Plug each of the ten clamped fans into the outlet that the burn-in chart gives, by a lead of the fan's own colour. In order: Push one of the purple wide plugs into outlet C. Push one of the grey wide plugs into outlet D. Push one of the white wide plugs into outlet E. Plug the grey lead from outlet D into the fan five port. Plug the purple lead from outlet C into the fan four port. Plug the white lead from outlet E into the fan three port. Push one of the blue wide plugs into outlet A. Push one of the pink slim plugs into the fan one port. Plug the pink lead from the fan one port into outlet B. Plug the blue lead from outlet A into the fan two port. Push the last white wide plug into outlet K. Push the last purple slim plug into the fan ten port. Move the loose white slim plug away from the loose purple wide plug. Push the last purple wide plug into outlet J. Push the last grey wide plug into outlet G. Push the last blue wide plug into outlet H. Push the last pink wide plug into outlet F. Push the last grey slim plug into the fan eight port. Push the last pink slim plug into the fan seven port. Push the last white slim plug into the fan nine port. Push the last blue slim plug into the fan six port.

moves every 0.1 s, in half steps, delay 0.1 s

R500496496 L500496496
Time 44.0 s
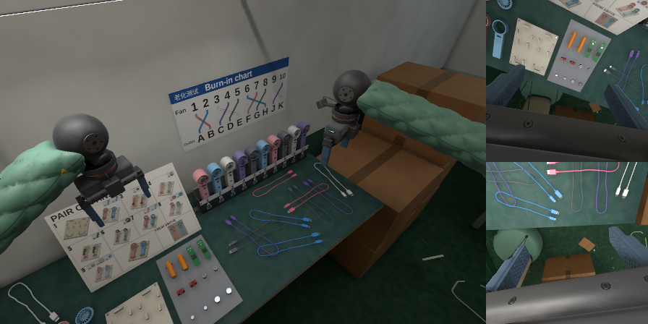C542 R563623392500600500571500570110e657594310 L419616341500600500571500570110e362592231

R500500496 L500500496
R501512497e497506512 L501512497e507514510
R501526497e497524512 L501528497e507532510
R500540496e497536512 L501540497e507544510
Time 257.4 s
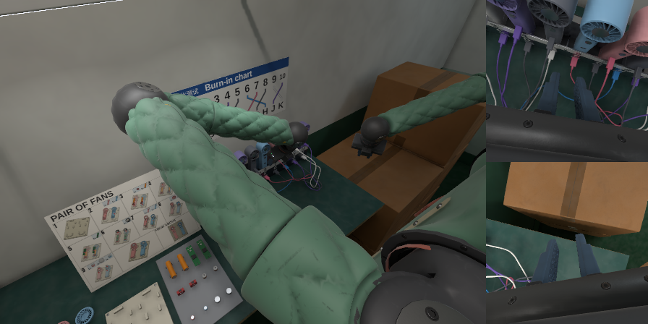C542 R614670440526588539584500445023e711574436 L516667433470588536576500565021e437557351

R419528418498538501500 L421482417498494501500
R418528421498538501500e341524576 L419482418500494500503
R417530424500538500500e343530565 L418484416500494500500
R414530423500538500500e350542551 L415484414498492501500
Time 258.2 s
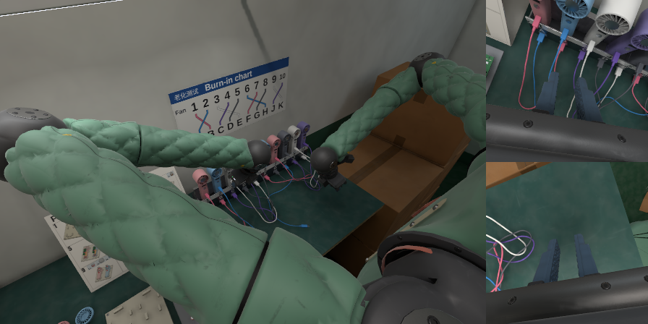C542 R577684408543588519540500408022e648590459 L479660398466588533570500571024e410550309

R411534426499538503500e387558499 L415484414500494500500
R413534430499538503500 L415484415500492500500
R416536431500536500500 L413484414498492501500
R426536439500532500500 L415482415498494501500e477500368
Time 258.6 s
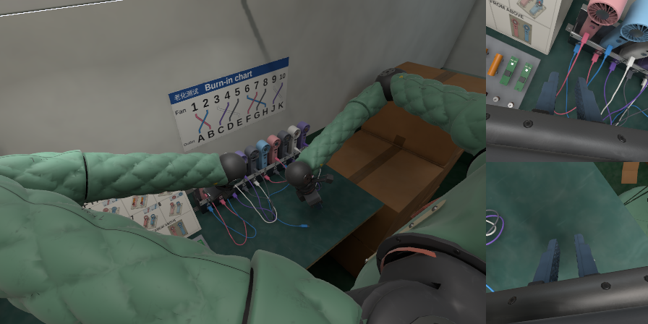C542 R558692393547588506513500401022e625603458 L460657380465588532567499575024e401549279

R451538459501522502500 L415484415500494500500e486502363
R478536481499512503500 L416482417500494500500e494510362
R498522495 L421482417498494501500e500520359
L418480416499492503500e507524361
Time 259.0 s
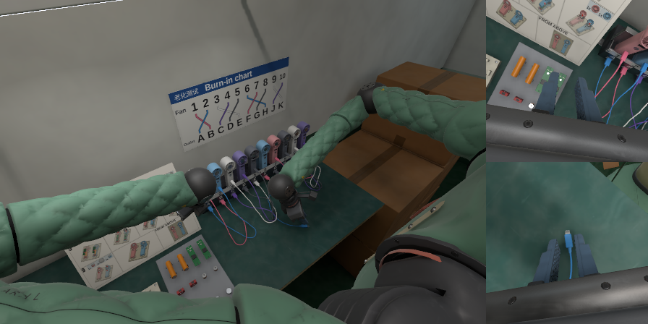C542 R548700385547588499498500400022e618611456 L441654362464588530564499577024e399551246

L418484416501492502500e516532361
L419484418500494500500
L428486427498494501500e525560377
L440488441498494501500e524564403
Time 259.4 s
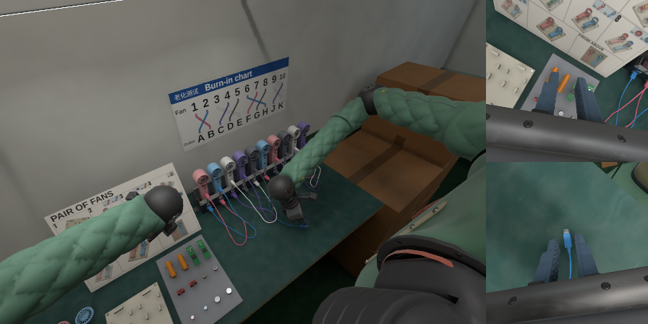C542 R548700385547588499498500400022e618610456 L423651345463588529560499580024e404561214

L467492467
L491494489
hold
hold
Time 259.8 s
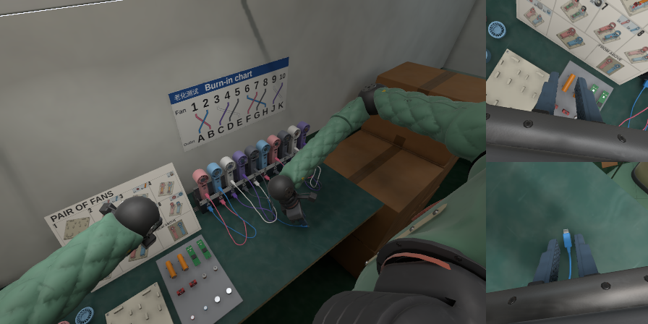C542 R548700385547588499499500400022e619610456 L416650339462588527558500581024e406566206

hold
hold
R503498497 L504496498
R504498498
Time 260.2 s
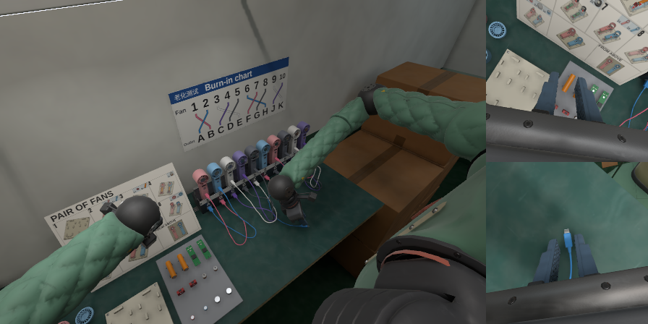C542 R548700385547588499499500400022e618610456 L416650338462588527558500581024e407567206

hold
hold
L504498500
hold
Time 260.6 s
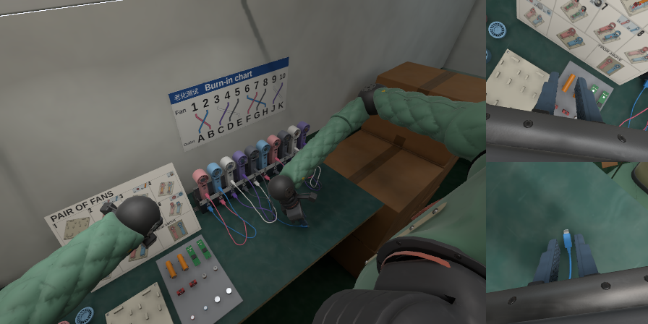C542 R548701385547588499499500400022e619610456 L417650339462588527558500581024e406566207

R504508500500502500500
R505524502500508500500
R505536502500510500500
R503538501
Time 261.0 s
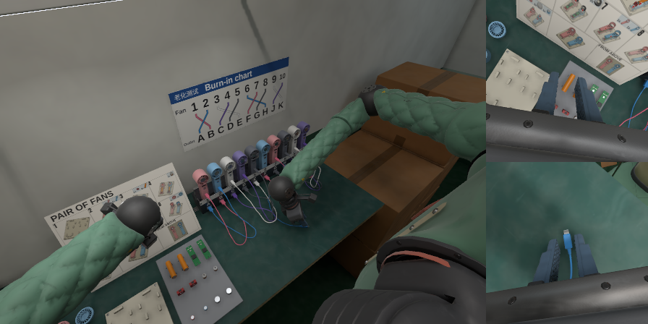C542 R549704385547588497495499400022e620613455 L417650339462588527558500581024e406566207

R501528502
R502514499
R504504498501502502478
hold
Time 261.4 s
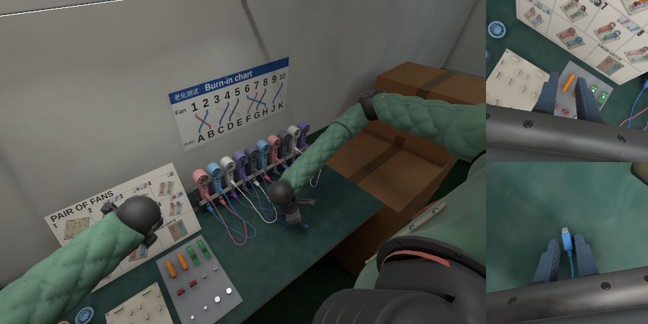C542 R548710386547588496493499400022e620616454 L417650339462588527558500581024e406566207

R502498499500500500500
hold
R503486501
R503464501
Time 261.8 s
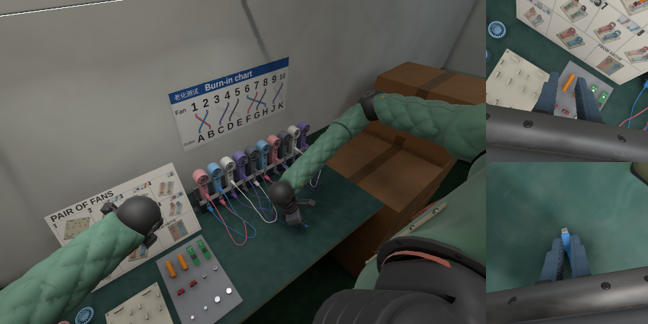C542 R549709386547588496493500400011e620615455 L417650339462588527558500581024e406566207

R500450509500488500500
R494444525500468500500e476450511
R486448542502452499500
R481460550502444499500
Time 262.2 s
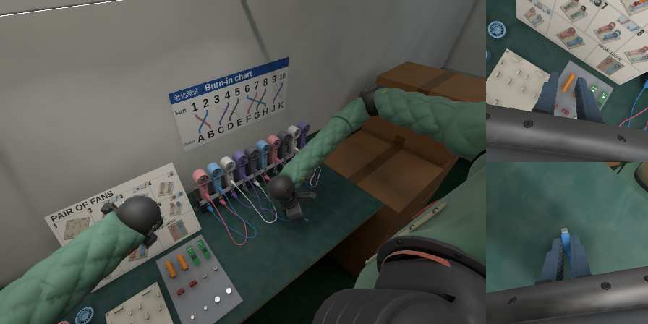C542 R547699390546588504509500400011e617606457 L417650339462588527558500581024e406566207

R481470555500438500500
R481476555500438500500
R481478555500438500500
R480478553500440500500
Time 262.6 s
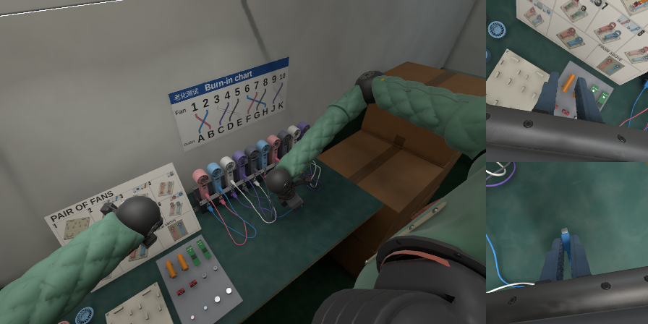C542 R543694401540588524552500414011e613595458 L417650339462588527558500581024e406566207

R477480552501438502500e489446505
R477482550501438502500
R477482550500438500500
R477482550500440500500
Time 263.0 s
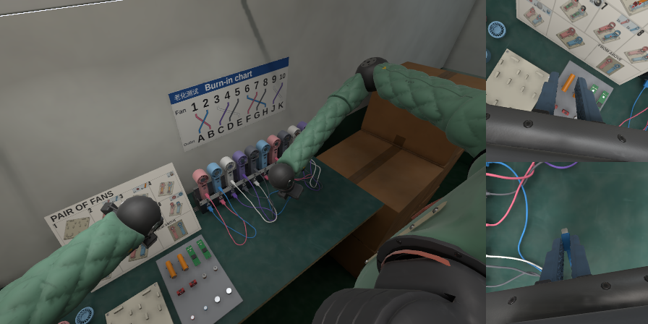C542 R537690413525588540585500447011e614584460 L417650339462588527558500581024e406566207

R477482550501438502500
R477484550501438502500
R476484553500438500500e526450504
R472482550500438500500e528452503
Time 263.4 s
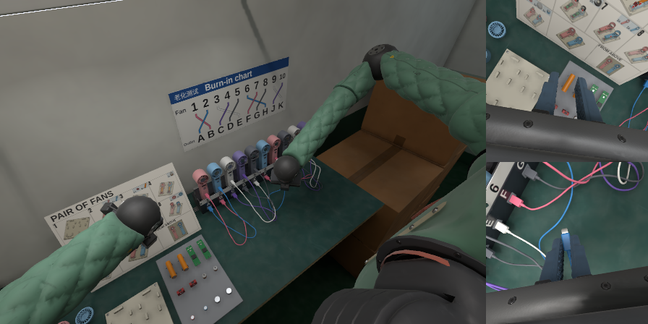C542 R532687424505588547600500491011e620573461 L417650339462588527558500581024e406567206

R473482547500440500500e538468502
R471482553501438502500e561496503
R471486553499440503500e558498502
R468488556499446503500e542490501 L504494500
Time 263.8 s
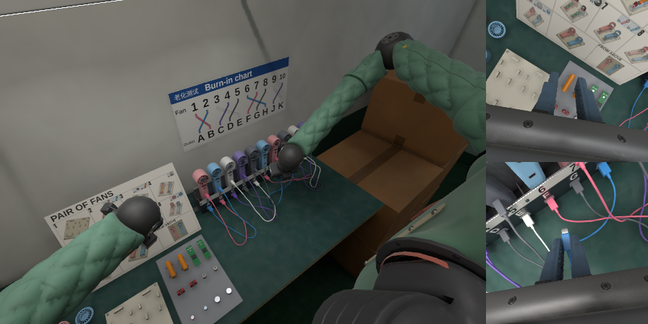C542 R525684435484588544594500535011e631569461 L417650339462588527558500581024e406566206

R469494553500460500500e529512500
R472502546500482500500e516530501
R479502531
R491502513
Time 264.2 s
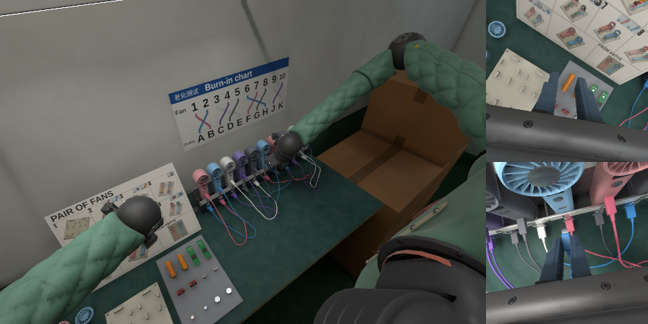C542 R519683446474589538583500556011e636571461 L417650339462588527558500581024e407567206

hold
hold
R504496500
hold
